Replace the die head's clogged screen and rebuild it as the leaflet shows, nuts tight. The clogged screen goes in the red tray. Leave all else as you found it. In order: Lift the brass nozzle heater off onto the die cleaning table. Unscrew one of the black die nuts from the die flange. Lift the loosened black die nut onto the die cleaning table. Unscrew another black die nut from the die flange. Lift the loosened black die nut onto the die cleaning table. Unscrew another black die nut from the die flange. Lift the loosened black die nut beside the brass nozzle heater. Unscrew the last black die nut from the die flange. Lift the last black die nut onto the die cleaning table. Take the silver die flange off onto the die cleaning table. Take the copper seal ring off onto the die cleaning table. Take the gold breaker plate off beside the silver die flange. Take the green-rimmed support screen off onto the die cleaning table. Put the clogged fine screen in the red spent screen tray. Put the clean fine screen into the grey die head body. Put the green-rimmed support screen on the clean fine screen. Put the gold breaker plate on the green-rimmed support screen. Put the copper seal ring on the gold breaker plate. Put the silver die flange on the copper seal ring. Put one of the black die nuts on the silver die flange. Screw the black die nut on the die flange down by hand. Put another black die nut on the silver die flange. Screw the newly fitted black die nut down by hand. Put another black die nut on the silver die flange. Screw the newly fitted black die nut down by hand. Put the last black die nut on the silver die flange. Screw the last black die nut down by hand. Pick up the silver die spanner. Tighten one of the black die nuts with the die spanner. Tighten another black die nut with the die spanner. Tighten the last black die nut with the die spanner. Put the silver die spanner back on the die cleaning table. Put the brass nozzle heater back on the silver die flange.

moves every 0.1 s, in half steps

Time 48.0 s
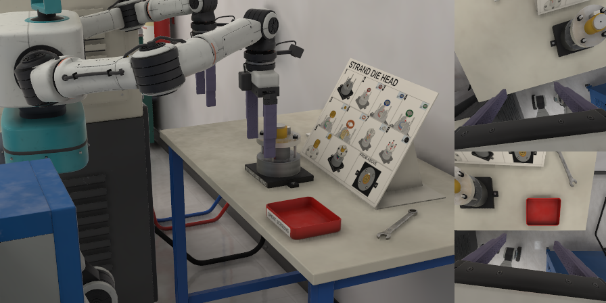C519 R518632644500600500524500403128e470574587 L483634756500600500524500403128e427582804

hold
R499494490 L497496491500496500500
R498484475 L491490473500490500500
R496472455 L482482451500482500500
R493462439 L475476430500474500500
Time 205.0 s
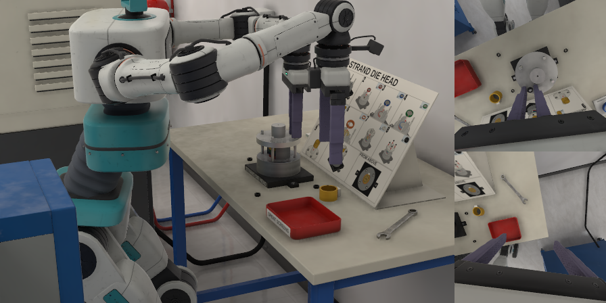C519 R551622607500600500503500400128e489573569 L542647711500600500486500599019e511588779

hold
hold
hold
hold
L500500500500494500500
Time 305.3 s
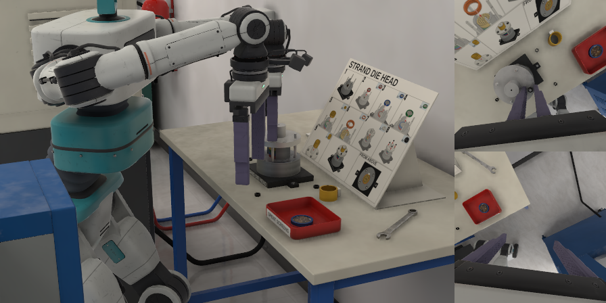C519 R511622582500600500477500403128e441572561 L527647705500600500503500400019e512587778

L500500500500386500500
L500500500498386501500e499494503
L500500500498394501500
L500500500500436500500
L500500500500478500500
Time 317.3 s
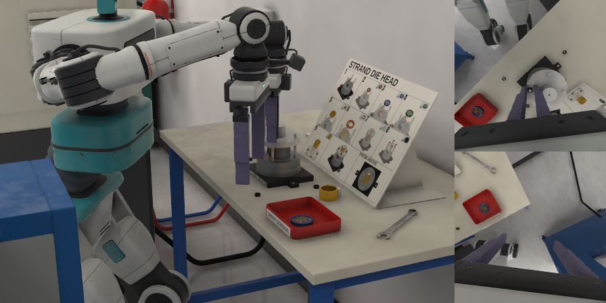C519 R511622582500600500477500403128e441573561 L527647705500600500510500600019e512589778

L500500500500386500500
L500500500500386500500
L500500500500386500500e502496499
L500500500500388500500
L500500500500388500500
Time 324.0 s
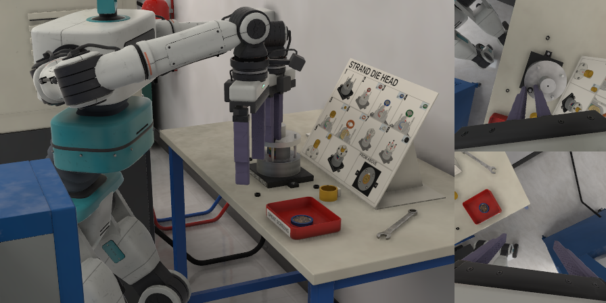C519 R511622582500600500477500403128e441572561 L527648705500600500557500582019e512590778

L500500500500396500500e501492502
L500500500500398500500
L500500500500398500500
L500500500500398500500
L500500500502398499500
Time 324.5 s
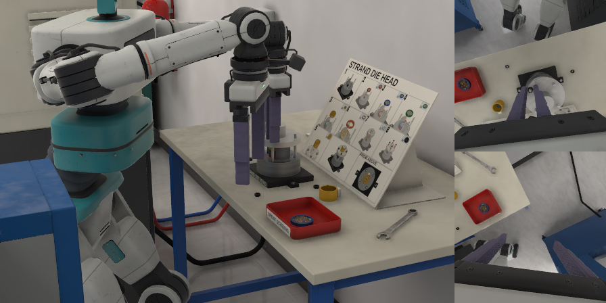C519 R511622582500600500477500403128e441572561 L527648705500600500463500593019e512589778

L500500500500398500500e502496499
L500500500500398500500
L501500502500398500500
L500500500500398500500
L500500500501398502500e502496499
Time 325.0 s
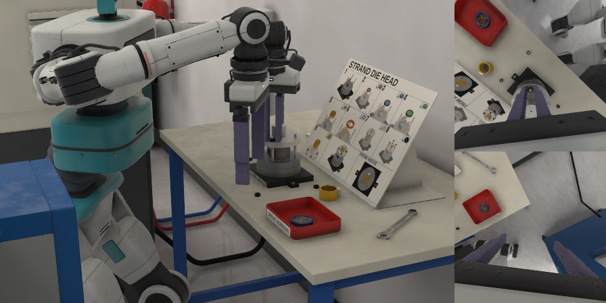C519 R511622582500600500477500403128e441572561 L527648705500600500402500521019e512589778

L500500500501398502500
L500500500500404500500
L500500500500440500500
L500500500500480500500
hold
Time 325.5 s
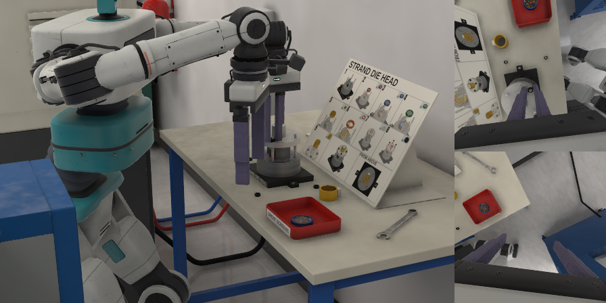C519 R511622582500600500477500403128e441572561 L527648705500600500406500466019e512589778

hold
L500500500500500500481
hold
hold
hold
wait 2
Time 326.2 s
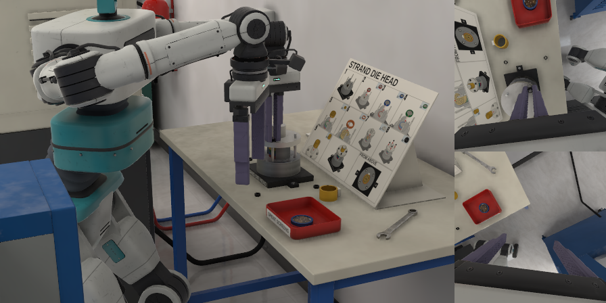C519 R511622582500600500477500403128e441572561 L527648705500600500406500466012e512589778

L500500500500526500500
L500500500500572500500e501496502
L500500500500602500500
L500500500500612500500
L500500500500612500500
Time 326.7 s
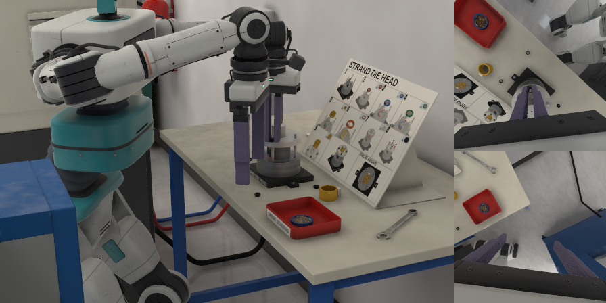C519 R511622582500600500477500403128e441572561 L527648705500600500410500543012e512589778

L500500500500612500500e501498502
L500500500500612500500
L500500500500612500500
L500500500500614500500
L500500500500614500500e499498504
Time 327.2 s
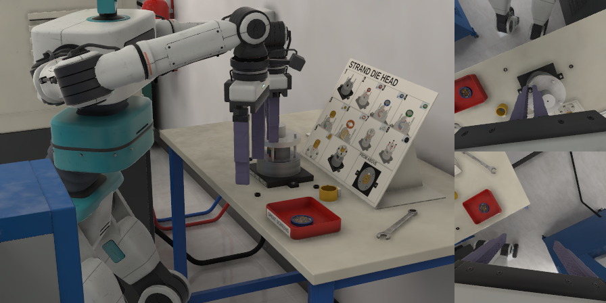C519 R511622582500600500477500403128e441572561 L527648705500600501496499600012e512589778

L500500500498612501500
L500500500498612501500
L500500500500612500500
L500500500500612500500e501494502
L500500500500588500500
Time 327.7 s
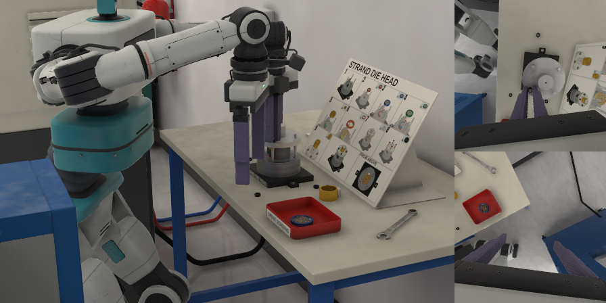C519 R511622582500600500477500403128e441572561 L527648705500600500584500554012e512589778

L500500500500542500500
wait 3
L500500500500500500510
L500500500500500500507
hold
hold
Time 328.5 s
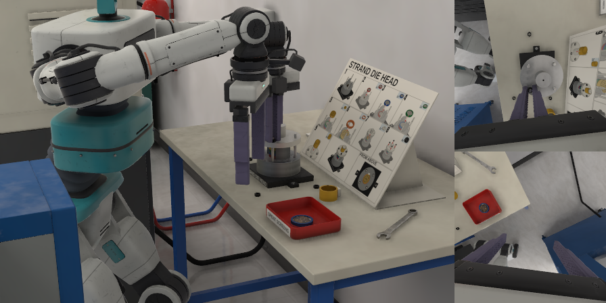C519 R511622582500600500477500403128e441572561 L527648705500600500589500545019e512589778

hold
hold
L500498500
L500482500
L500464500500498500500
L500458500500492500500
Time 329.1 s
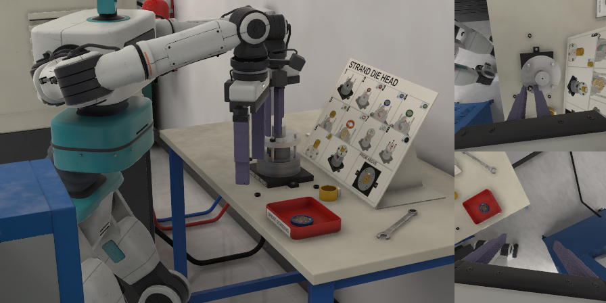C519 R511622582500600500477500403128e441572561 L527643705500600500589500546019e512587778

L504462499500480500500
L518464492500450500500
L535468484500420500500
L553482474500406500500
L563498469500402500500e513486456
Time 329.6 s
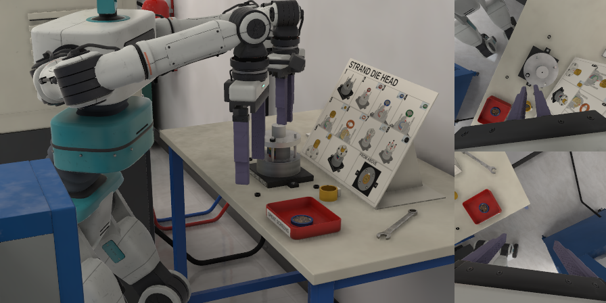C519 R511622582500600500477500403128e441572561 L536635701500600500543500590019e514583772

L564512470500400500500
L558522472499400498500
L551532477499400498500
L544540481501400497500
L535548484501400497500e506514473
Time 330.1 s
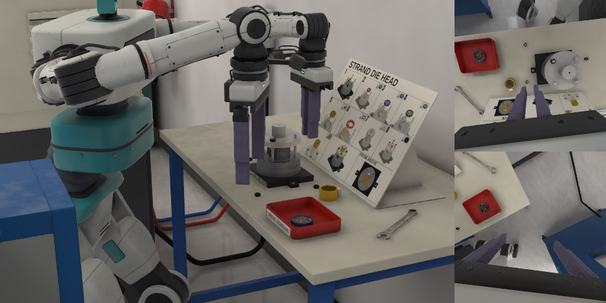C519 R511622582500600500477500403128e441572561 L550643694499600501451499587019e516585761

L527554487499400498500e503520484
L518564492499400498500e503526491
L511572494499400498500
L505576496499400498500
L502574499500406500500
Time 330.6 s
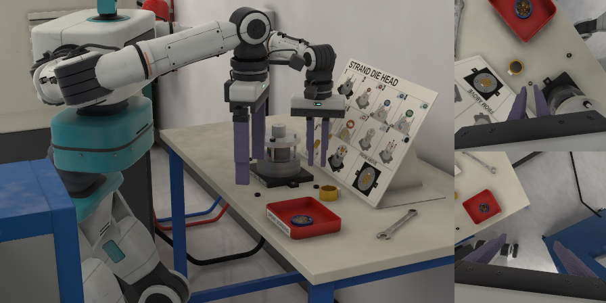C519 R511622582500600500477500403128e441572561 L554662692500600500400500510019e517593758

L500562500500426500500
L500542500499450498500
L500520500499474498500
L500506500500492500500
hold
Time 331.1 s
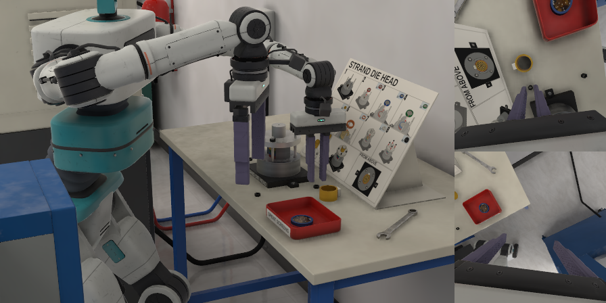C519 R511622582500600500477500403128e441572561 L554670692500600500403500477019e516598757

hold
hold
L499504503500476500500e501496502
L499512503500454500500
L500522500500466500500
L500526500
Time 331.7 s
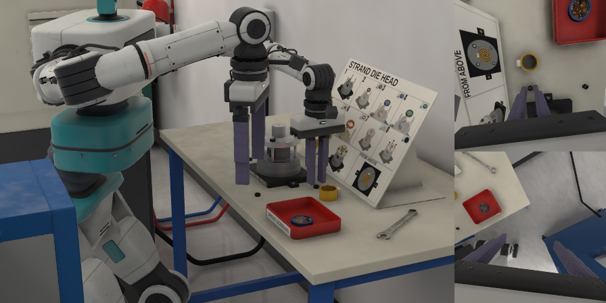C519 R511622582500600500477500403128e441572561 L554673692500600500410500457019e516599757

L500518500
hold
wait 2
L500500500500500500481
hold
hold
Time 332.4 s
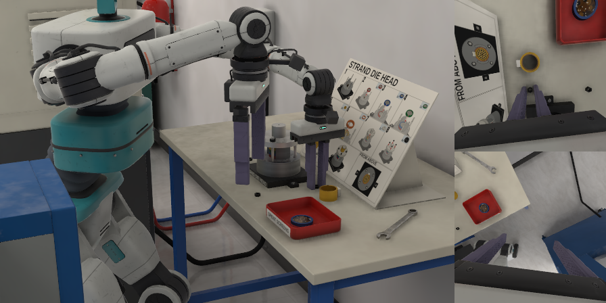C519 R511622582500600500477500403128e441572561 L554675692500600500410500456019e516600757

hold
hold
hold
L500490500500498500500
L500476500500496500500
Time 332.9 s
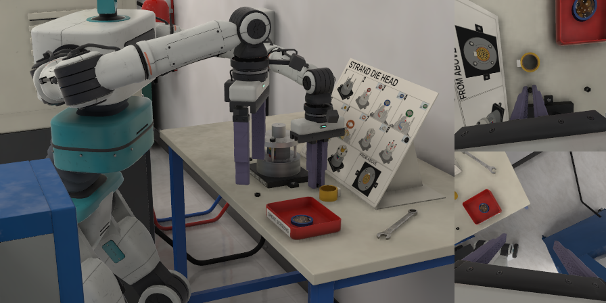C519 R511622582500600500477500403128e441572561 L554673692500600500411500455012e516600757

L500458500500478500500
L500444500500446500500
L500430500500420500500e503462503
L500418500500402500500
L499414503500394500500
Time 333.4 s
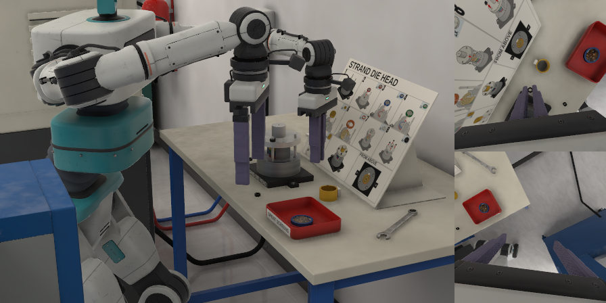C519 R511622582500600500477500403128e441573561 L554655692501600500458500409012e517592758

L496418506501392502500
L491424511501392502500
L487432517500392500500e497466516
L480446530500392500500e494470532
L472460543498390501500e490482547
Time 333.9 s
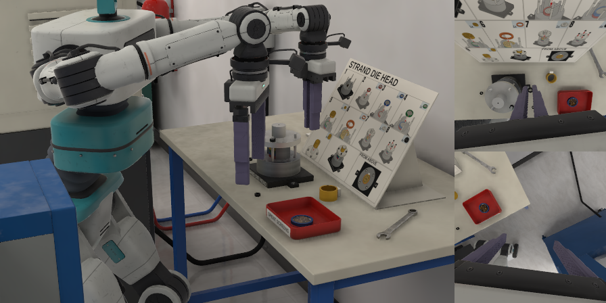C519 R511622582500600500477500403128e441572561 L550636698501600500557500418012e516583762

L466480556498390501500e485496564
L460498564501392502500e480500568
L465516554501402502500
L479530532501418502500
L490538514501444502500
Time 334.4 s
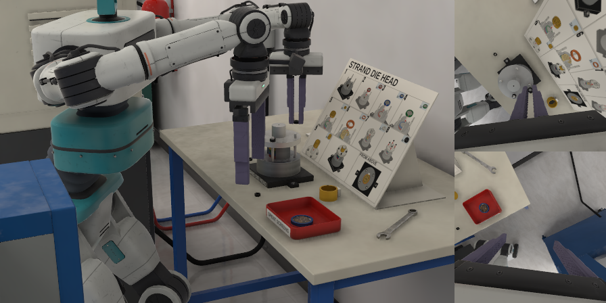C519 R511622582500600500477500403128e441573561 L542639711500600500600500493012e512584778

L497542503501474502500
L500530500
L500514500
hold
hold
L500502500
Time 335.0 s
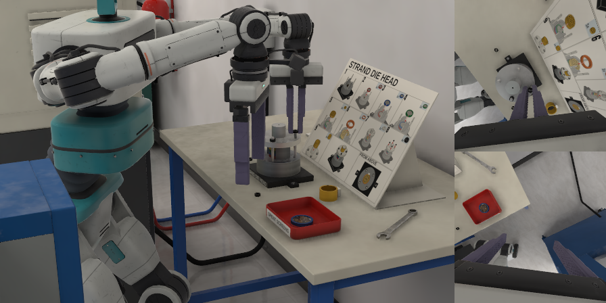C519 R511622582500600500477500403128e441573561 L542644711500600500600500499012e511587779

L500506500
L500510500
L500512500
L500508500
hold
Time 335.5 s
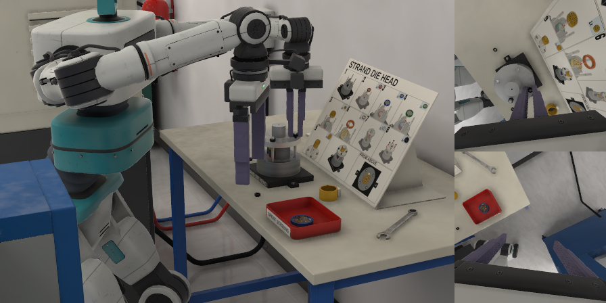C519 R511622582500600500477500403128e441573561 L542647711500600500600500499012e511588779

L500500500
hold
L500500500500508500500
L500500500500548500500
L500500500500592500500e499496503
L500500500500612500500
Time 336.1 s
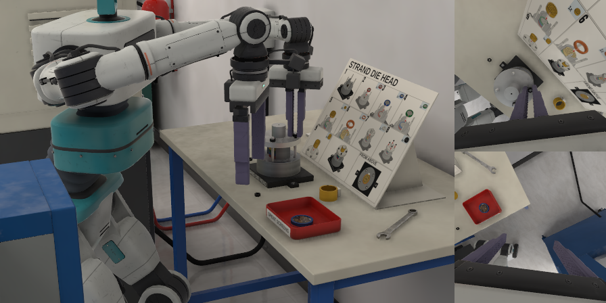C519 R511622582500600500477500403128e441573561 L542647711500600500593500463012e511588779

L500500500500614500500
L500500500500614500500
L500500500500614500500e501500502
L500500500500614500500
L500500500500614500500
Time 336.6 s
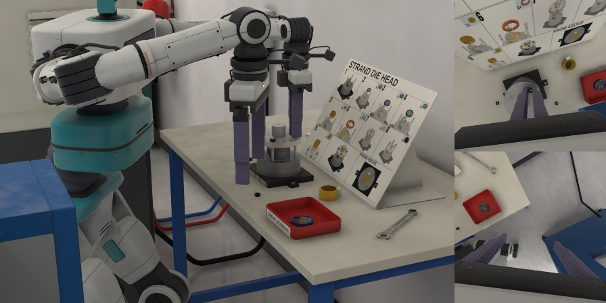C519 R511622582500600500477500403128e441572561 L542647711500600500510500400012e511589779

L500500500500614500500e501500502
L500500500500614500500
L500500500500614500500
L500500500500616500500e502498499
L500500500502616499500
